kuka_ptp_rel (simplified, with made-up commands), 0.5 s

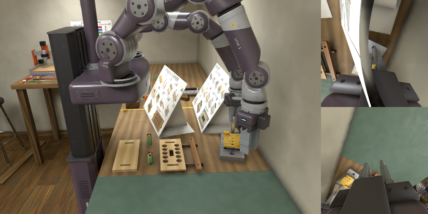R joints 22 43 18 92 1 27 26, 452 -347 1076, 0 1 -100, -75 -66 -1, 32. L joints -15 72 8 67 -1 33 105, 534 63 971, 0 1 -100, 100 -2 0, 17. Torso joints 938. Base. Camera 188 -994 1488, 0 92 -39, 100 -2 -3

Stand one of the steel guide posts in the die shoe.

R: PTP_REL {A1 -0.21, A2 -0.27, A3 0.08, A4 0.27, A5 -0.01, A6 -0.08, A7 0.21}
L: PTP_REL {A1 0.30, A2 -0.02, A3 0.07, A4 0.06, A5 0.00, A6 -0.11, A7 -0.30}
L: GRIP(8.5)
